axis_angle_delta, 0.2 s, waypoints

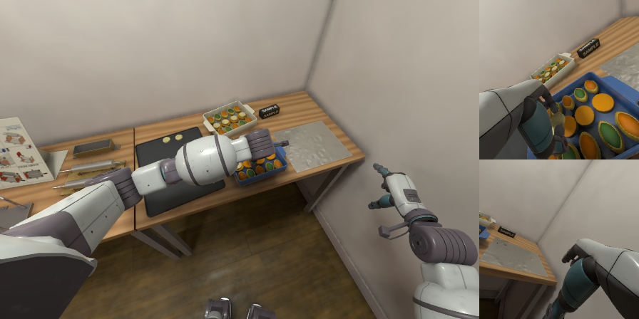R 516 -413 936, 56 -1 -83, 83 -2 56, 86, tips 21 -14 152, 22 130 153, 9 54 93. L 624 50 864, 0 0 -100, -86 -51 0, 17, tips 24 -32 133, 26 -83 135, 9 -55 82. Base. Head 9 53. Camera 128 12 1519, 59 9 -80, 15 -99 0

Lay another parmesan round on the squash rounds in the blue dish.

right position: 0.0 0.0 0.0; gripper: 8.6; thumb: 0.0 0.0 0.0; index: 0.0 0.0 0.0; middle: 0.0 0.0 0.0
left position: 0.1 0.0 -1.5; gripper: 0.1; thumb: 0.0 -0.2 -0.1; index: 0.0 0.4 -0.1; middle: 0.0 0.0 0.0
base: 0.0 0.0 0.0
